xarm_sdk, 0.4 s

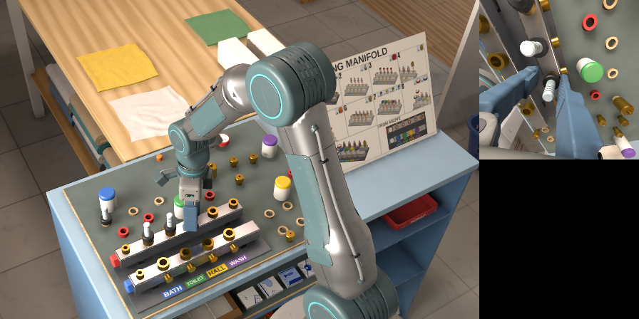R 482 70 79, -1 1 -100, 83 -55 -1, 34. Base. Camera -330 502 1172, 59 -40 -70, -52 -85 5
arm.set_servo_cartesian([481.9, 70.3, 78.8, -179.4, 0.0, 56.5])
arm.set_gripper_position(325)
base.move(0.0, 0.0, 0.0)

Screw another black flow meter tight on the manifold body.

arm.set_servo_cartesian([483.7, 77.5, 79.3, -179.4, -0.4, 90.5])
arm.set_gripper_position(177)
base.move(0.1, 0.2, 0.0)
